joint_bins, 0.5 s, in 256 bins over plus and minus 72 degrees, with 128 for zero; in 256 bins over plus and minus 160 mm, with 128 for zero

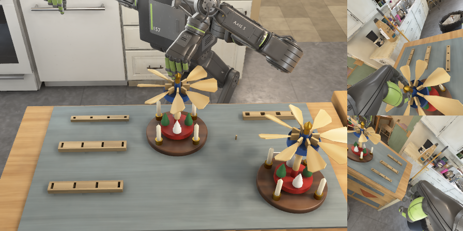R joints 133 73 -86 115 112 -89 19, 359 -269 310, 0 0 -100, 86 50 0, 4, tips 16 33 124, 16 61 125, 6 43 74, -10 40 66, -21 39 59. L joints 103 64 -61 119 89 -97 45, 408 250 264, -1 0 -100, -98 17 1, 8, tips 15 -30 124, 15 -62 125, 6 -45 63, -10 -42 56, -22 -42 51. Torso joints 358. Base. Camera 1279 814 1008, -63 -41 -66, -55 83 0

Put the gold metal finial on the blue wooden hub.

128 128 128 128 128 128 128 12 128 128 128 128 128 128 128 128 128 128 128 128 128 128 128 127 129 128 129 128 129 128 0 128 128 128 128 128 128 128 128 128 128 128 128 128 128 128 128 128 128 128
